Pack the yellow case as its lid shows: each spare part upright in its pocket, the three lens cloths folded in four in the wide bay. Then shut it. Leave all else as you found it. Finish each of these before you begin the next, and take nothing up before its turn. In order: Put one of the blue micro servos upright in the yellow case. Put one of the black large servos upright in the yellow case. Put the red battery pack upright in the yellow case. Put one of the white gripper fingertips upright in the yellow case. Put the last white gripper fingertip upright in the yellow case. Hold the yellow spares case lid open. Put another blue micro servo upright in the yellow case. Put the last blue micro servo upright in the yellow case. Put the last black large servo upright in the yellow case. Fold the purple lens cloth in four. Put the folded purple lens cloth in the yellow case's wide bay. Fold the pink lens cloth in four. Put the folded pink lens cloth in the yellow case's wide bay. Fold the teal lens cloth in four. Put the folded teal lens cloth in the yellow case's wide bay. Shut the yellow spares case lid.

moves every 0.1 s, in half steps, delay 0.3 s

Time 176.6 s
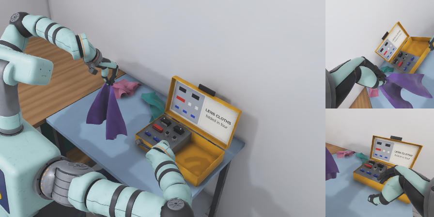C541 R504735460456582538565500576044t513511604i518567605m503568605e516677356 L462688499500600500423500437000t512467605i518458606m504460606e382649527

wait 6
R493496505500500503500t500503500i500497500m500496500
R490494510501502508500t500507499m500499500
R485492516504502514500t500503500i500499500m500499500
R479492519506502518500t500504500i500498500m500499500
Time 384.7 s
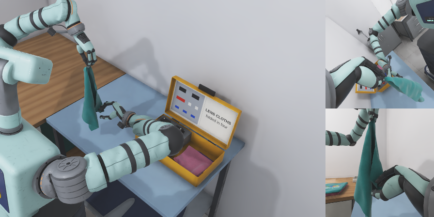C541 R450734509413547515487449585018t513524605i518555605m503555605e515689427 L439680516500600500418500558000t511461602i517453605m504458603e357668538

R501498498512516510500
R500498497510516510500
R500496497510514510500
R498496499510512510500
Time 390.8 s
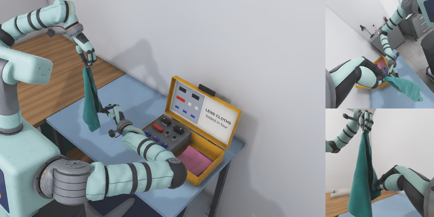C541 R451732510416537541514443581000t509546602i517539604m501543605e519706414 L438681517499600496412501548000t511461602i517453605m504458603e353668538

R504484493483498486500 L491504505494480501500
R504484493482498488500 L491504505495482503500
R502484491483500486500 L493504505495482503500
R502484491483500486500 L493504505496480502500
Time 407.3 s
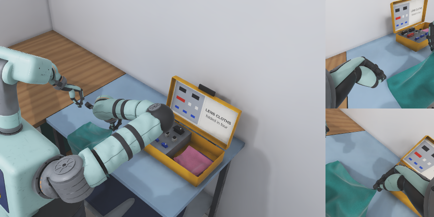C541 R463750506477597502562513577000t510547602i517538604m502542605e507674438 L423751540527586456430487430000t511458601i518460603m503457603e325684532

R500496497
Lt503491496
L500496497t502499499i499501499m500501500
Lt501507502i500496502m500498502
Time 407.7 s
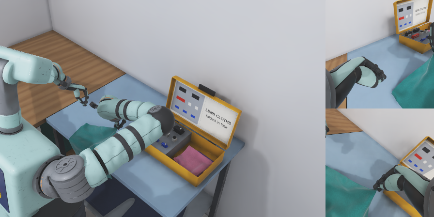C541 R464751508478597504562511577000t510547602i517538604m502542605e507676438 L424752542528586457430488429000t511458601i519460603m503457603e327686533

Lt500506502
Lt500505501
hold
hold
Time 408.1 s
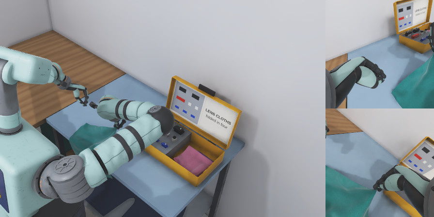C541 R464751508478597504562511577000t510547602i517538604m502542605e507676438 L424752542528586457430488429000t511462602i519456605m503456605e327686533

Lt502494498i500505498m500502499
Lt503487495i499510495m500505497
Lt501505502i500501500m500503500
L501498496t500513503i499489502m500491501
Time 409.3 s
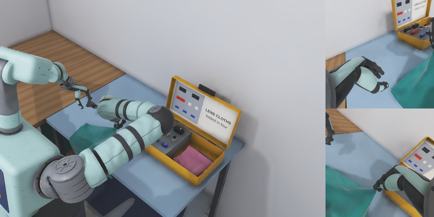C541 R464751508478597504562511577000t510547602i517538604m502542605e507676438 L426754542520587456430481432020t512477605i518445605m503445605e331687535

L515510494498506519500
L515510494499506520500
L515510494499506520500
L515512494498506519500
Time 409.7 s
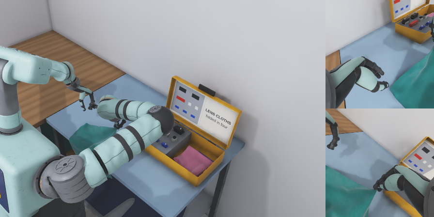C541 R464751508478597504562511577000t510547602i517538604m502542605e507676438 L429757541505588452430469435019t512476605i517445605m503444605e339689538

L514512493498506519500
L512514492498504522500
L510518490498504522500
L509518489498504519500
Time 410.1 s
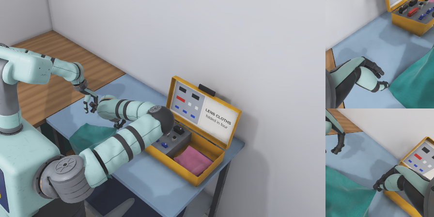C541 R464751508478597504562511577000t510547602i517538604m502542605e507676438 L432761540488586450433456440019t512476605i517445605m503444605e349691541

L507520488498502519500
L507518488498502519500
L506516489499502517500
L505514488499502514500
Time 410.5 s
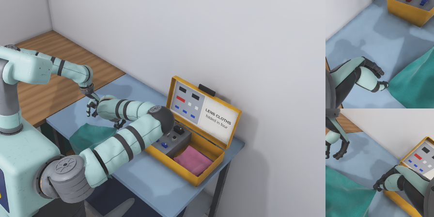C541 R464751508478597504562511577000t510547602i517538604m502542605e507676438 L433765538475582449439446442019t512476605i517445605m503444605e358693541

L503512490500502513500
L504508493501502508500
L502504494501500506500
L501502496499500504500
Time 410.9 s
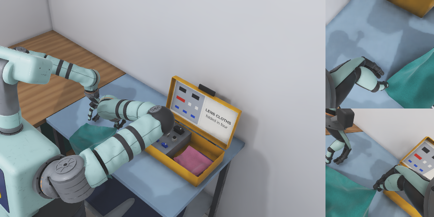C541 R464751508478597504562511577000t510547602i517538604m502542605e507676438 L434769537465578448445438444019t512476605i517445605m503444605e366694541

hold
hold
hold
L498498496t500504500i500496500m500497500
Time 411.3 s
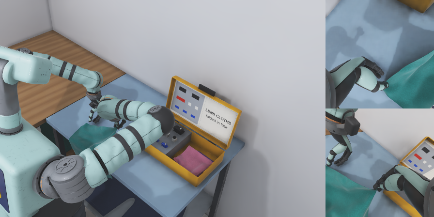C541 R464751508478597504562511577000t510547602i517538604m502542605e507676438 L434770536462576448447436445019t512476605i517445605m503444605e368695541

L501498493
L502498491
L500498490502500501500
L500500487
L503500484
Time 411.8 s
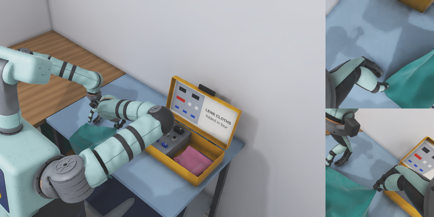C541 R464751508478597504562511577000t510547602i517538604m502542605e507676438 L434770535462576448447436445026t512480605i517441605m503442605e368695541

L501500483502500501500
L500500482
L497498482
L493498484
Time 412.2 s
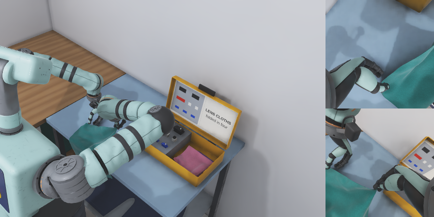C541 R464751508478597504562511577000t510547602i517538604m502542605e507676438 L434771533461577448447436444026t512480605i517441605m503441605e369695541

L488498483
L487498484
L487496487
L489496488
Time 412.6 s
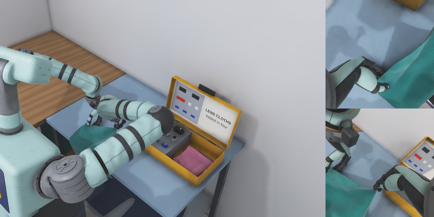C541 R464751508478597504562511577000t510547602i517538604m502542605e507676438 L433771529461577449447436444026t512480605i517441605m503441605e368695541

L486498491
L486498499
L485496503
L485496506
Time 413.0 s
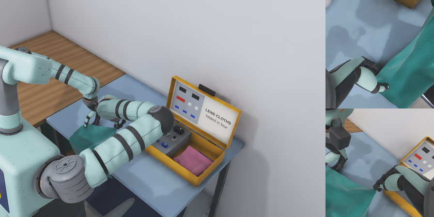C541 R464751508478597504562511577000t510547602i517538604m502542605e507676438 L430772527461577449447436444026t512480605i517441605m503441605e365694541

L486496507
L486496507
L489498504
L493498502
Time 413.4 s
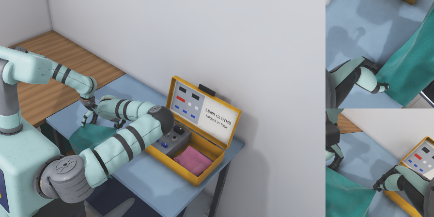C541 R464751508478597504562511577000t510547602i517538604m502542605e507676438 L427771529461577449447436444026t512480605i517441605m503442605e362694541

L494496501
L494496501
hold
hold
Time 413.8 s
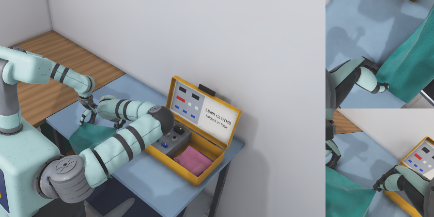C541 R464751508478597504562511577000t510547602i517538604m502542605e507676438 L425771530461577449447436444026t512480605i517441605m503442605e361693541

hold
L501496498t500492500i500506500m500505500
L500496500
L500498503t500493500i500506500m500505500
L500498503t500494500i500506500m500505500
L500496503t500494500i500506500m500505500
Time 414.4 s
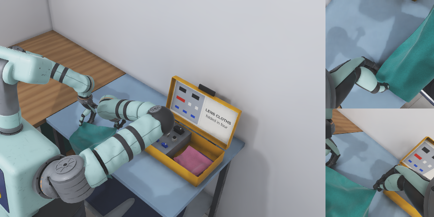C541 R464751508478597504562511577000t510547602i517538604m502542605e507676438 L425771530461577449447436444020t512477605i517444606m503444605e360693541

L500496503t500494500i500506500m500505500
Lt500494500i500507500m500505500
L500498500t500493500i500507500m500505500
Lt500493499i500508498m500505500
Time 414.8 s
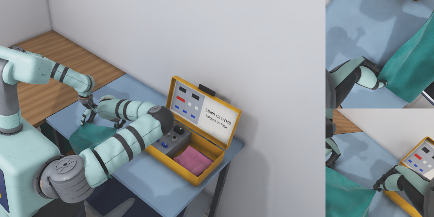C541 R464751508478597504562511577000t510547602i517538604m502542605e507676438 L425771531461577449447436444006t512469605i517451606m503450605e360693541

Lt500493499i500507498m500505500
L500496497i500503499m500506500
Lm500506499
Lt502484495i499509496m501504497
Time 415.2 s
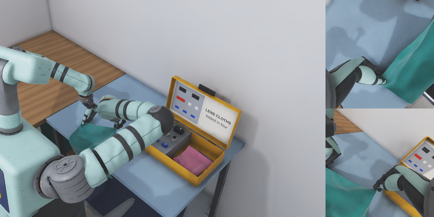C541 R464751508478597504562511577000t510547602i517538604m502542605e507676438 L425772532461577449447436444000t512466606i518456606m503456606e361694541

Lt503475491i498515494m501506496
Lt504468486i497519491m501509495
Lm501509495
hold
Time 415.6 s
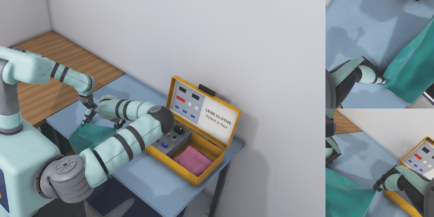C541 R464751508478597504562511577000t510547602i517538604m502542605e507676438 L425772532461577449447436444000t512465606i518457606m503458606e361694541

hold
hold
hold
hold
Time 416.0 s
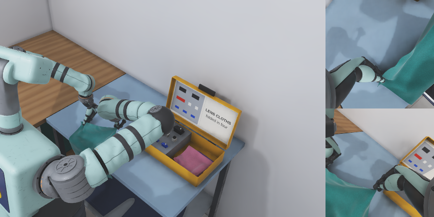C541 R464751508478597504562511577000t510547602i517538604m502542605e507676438 L425772532461577449447436444000t510461604i519458606m502458606e360693541

hold
R501498498 L501494498501500498500
L502490501503500497500
R503498500 L505488504502498494500
R504498501 L505486507502498491500
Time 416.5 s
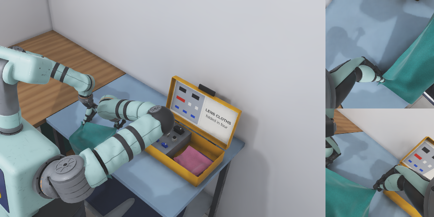C541 R464751508478597504562511577000t510547602i517538604m502542605e507676438 L425772532461577449447436444000t510461604i519458606m502457606e360693541

R503500503 L506484508505498488500
R505502504 L507482511506498487500
R506502505501500498500 L508478512506498487500
R508500506 L510476513506498484500
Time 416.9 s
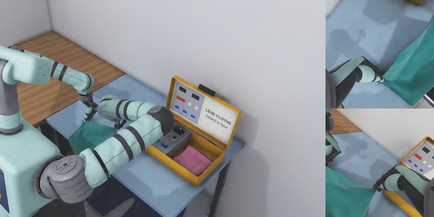C541 R465751509477597504562511577000t510547602i517538604m502542605e507676438 L426769534466580450445440442000t510461604i519458605m502457606e358692541

R509502505 L509474515507498482500
R507502504501502498500 L509474515507498482500
R506500505 L510474516506498484500
R508502509 L510478516506498484500
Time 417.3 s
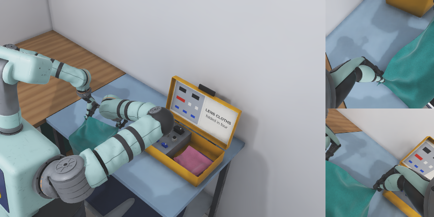C541 R467752511478597504562511577000t510547602i517538604m502542605e507678438 L429765537476585453439449439000t510461604i519458605m502457606e353691541

R513504513501500498500 L513484519507496482500
R518504520503500497500 L515490523507496482500
R519504521504500495500 L518492525507496482500
R521504522504502495500 L517494527507494482500
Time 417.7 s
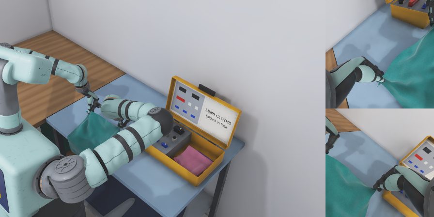C541 R469753513479598505563510577000t510547602i517538604m502542605e506679439 L432761542490590457434462435000t510461604i519459605m502457606e349690541

R519506524504502495500 L515494525508494484500
R518504522504502495500 L517494524508494484500
R519504521505500497500 L517494524506496484500
R519506521505500497500 L517494524506496484500
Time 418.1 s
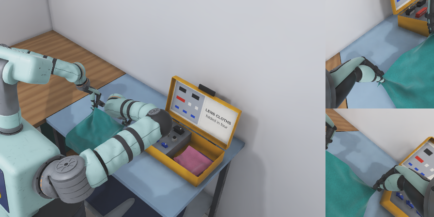C541 R473755519482598507564506577000t510547602i517538604m502542605e505682441 L436760549503592462432474431000t510461604i519459605m502457606e347692540

R518504520504502495500 L515494523507496485500
R514502517 L512494520506496487500
R513502513503500497500 L510494516505496488500
R510502510 L510496510505496491500
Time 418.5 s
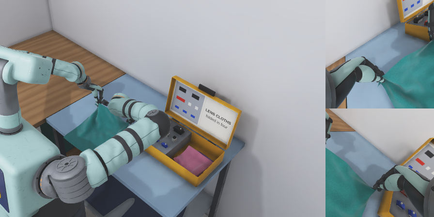C541 R477757524485598509565503576000t510547602i517538604m502542605e504684442 L440760554514593466432484428000t510461604i519459605m502457606e347694540

R508500506 L508496506504498493500
R505498504503500500500 L505496504504498495500
R502498501 L502496501503498497500
hold
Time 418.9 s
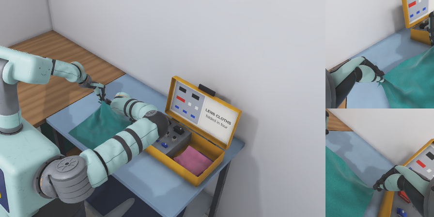C541 R480758528486599510565501576000t510547602i517538604m502542605e503686443 L442759558523592469433492426000t510461604i519459605m502457606e346696540

hold
hold
R499498492501500498500 L498498493500502500500
R496498489 L496500489503504500500
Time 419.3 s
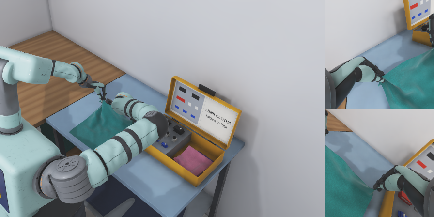C541 R480758528486598511565500576000t510547602i517538604m502542605e503686443 L443759559524592471433494426000t510461604i519459605m502457606e346696540

R493500484501500498500 L491500485504506498500
R489500478503498497500e503496497 L488500480504506498500e491494498
R486502476503498497500e503496497 L485502475506508499500
R484504472503498497500 L483504470507510498500
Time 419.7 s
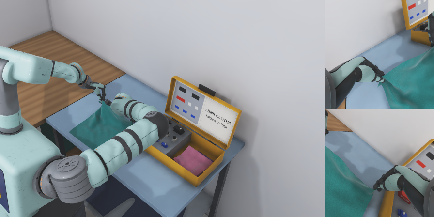C541 R479758527487598512565499576000t510547602i517538604m502542605e504686443 L442760557524593471431495427000t510461604i519459605m502457606e345697540

R481506466503498497500 L478504467508512499500
R479504465505498497500 L476504463508516499500
R478502464505498497500 L476502463509518502500
R478500464504496495500 L478500464510516503500
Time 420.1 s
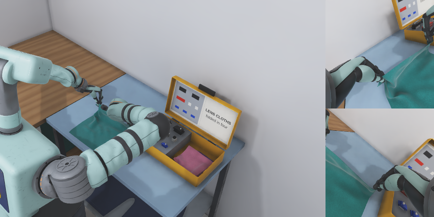C541 R476760521490598514563495577000t510547602i517538604m502542605e505686441 L438761552523594474426499432000t510461604i518459605m502457606e340696539

R478500464504496495500 L478500464510516503500
R477500465505498497500e504502495 L478500464510518503500
R477502465504498498500e503502497 L478500464510518503500
R478502464504498498500e503506497 L478500464510518503500
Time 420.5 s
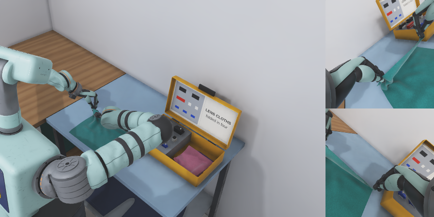C541 R470761513493598519561489578000t510547602i517538604m502542605e507687439 L432762543518596480417503444000t509461604i518459605m502457606e336695537

R479504465503496497500 L478502464510518503500
R478506467503496497500 L479504465510518503500
R478508467503496500500 L481506466509518505500
R480510468503496500500 L481508469509516505500
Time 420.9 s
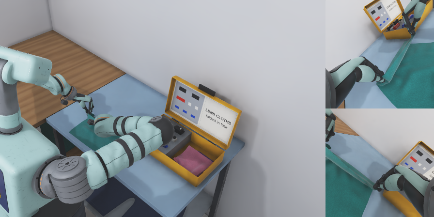C541 R466762506495598521559486579000t510547602i517538604m502542605e508688438 L427763537514598485411506454000t509460604i519459605m502457606e332694536

R483510470 L482506472507516504500
R485508475501498498500 L485504475506514502500
R485506477501498498500e497506503 L488504477506512502500
R490504481501498498500 L490504481506510502500
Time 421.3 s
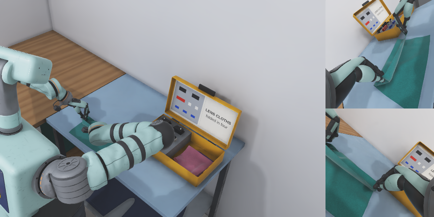C541 R462764500495597523557484580000t510547602i517538604m502542605e508692438 L423765531509599490406506466000t509460604i519459605m502457606e329694535

R493500486 L493502486506506502500
R496500489 L496500489503504503500
R498498493 L498498493
R498498496500498500500 L498496496500502500500
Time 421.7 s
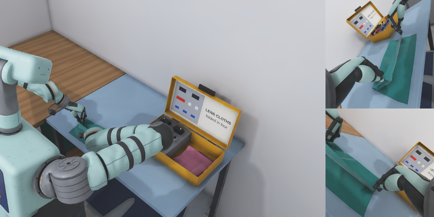C541 R459766496495597524556483581000t510547602i517538604m502542605e508693438 L421767527507600494404505473000t509460604i519459605m502456606e328694534

hold
hold
hold
R501498496 L498498496500498500500
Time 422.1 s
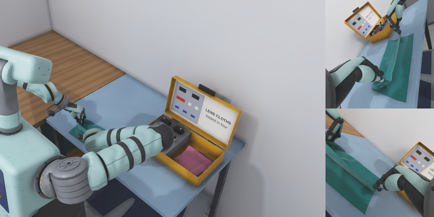C541 R459766496495597524556483581000t510547602i517538604m502542605e508694438 L420767527507600495403505475000t509460604i519459605m502456606e328694534

R499498494 L497498495500496500500
R496500492 L496498492500492500500
R495500491498498499500 L495500491499490502500
R496502489 L493502489496488502500
R495502488498498499500 L492500488496488502500
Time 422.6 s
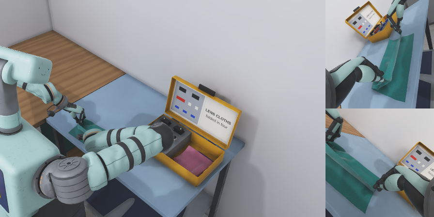C541 R459766495495597524556483581000t510547602i517538604m502542605e508694438 L420767526507600494404505471000t509460604i519459605m502456606e328694534

R493502486497496500500 L491500485499486502500
R495502488e506514492 L493502486499486502500
R496504486500498500500e507524488 L492504488496486502500
R496506486498496499500e506522489 L492504488497486500500
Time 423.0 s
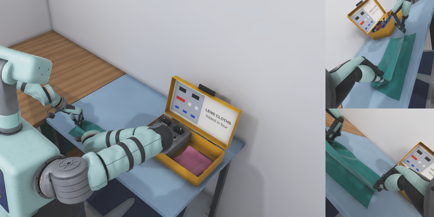C541 R457767493495597522554484583000t510547602i517538604m502542605e508695438 L418768524506600493408503462000t510460604i519459605m502457606e327696533

R496508489498496499500 L493504489497484500500
R495508491498496499500 L495506491497484500500
R495508491497496500500 L496506492497488500500
R496506492 L496506492497490500500
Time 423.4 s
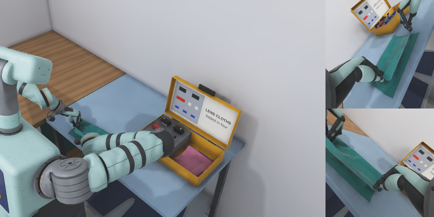C541 R456769491495598521552485584000t510547602i517538604m502542605e509699436 L416769522507599491413501452000t510460604i519459605m502457606e326699533

R498504493500498500500 L497502495497492500500
R499502494 L497500495
L498500496500498500500
R500498497 L500498497500498500500
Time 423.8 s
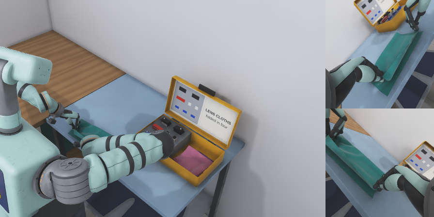C541 R455771490495598519550486586000t510547602i517538604m502542605e509700436 L416771521508599489417500444000t510460604i519459605m502457606e326701533

hold
hold
hold
hold
hold
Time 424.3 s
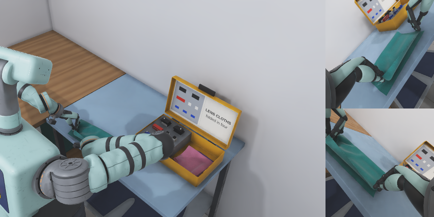C541 R455771490495598519550486586000t510547602i517538604m502542605e509701436 L416771520508599489417500444000t510460604i518459605m502457606e326702532

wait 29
Rt505514493
Rt505508496i500494497m502496497 Lt505480491i498512494m501507496
R501496496t503492501i501507501m502504499 Lt504498498i500499499m501496498
Rt503478503i501517502m501513501 L500496497t504512500i501486500m501487499
Rt502473503i500520502m500513500 Lt504519501i501481501m501487500
Rt502467504i500523503m500512501 Lt504522500i499483500m501488500
Rt503461506i500528504m500510502 Lt501513500i499492500m501495500
Rt506459506i499531504m501505501 Lt500505500i500499500
